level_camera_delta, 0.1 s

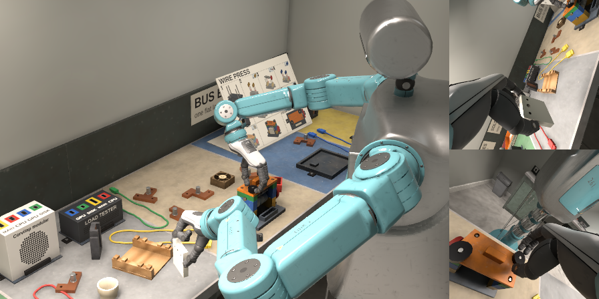R 92 871 1540, 0 100 -1, 67 -1 -74, 31, tips 15 24 124, 24 70 125, 6 70 126. L -88 811 1135, -44 90 5, 44 26 -86, 37, tips 14 -11 124, 16 -82 125, 6 -45 63. Base. Camera 1002, 1 44 90, 100 -1 0

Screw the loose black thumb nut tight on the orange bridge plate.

R500503500501505500494t500505500i500496500m500495500 L500500500500500500485t500482498i501518498m500500500
